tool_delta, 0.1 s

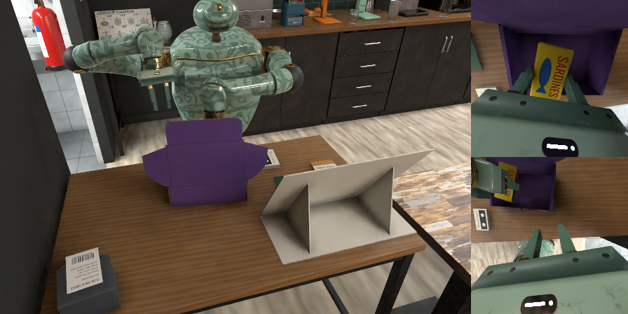R -250 478 1035, 13 94 -32, -91 -1 -40, 33. L -76 609 932, -2 98 -20, -100 -1 9, 59. Base. Camera 739, -1 55 83, 100 1 0

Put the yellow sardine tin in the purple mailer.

R500500500 L515522504504500482488 B500500500
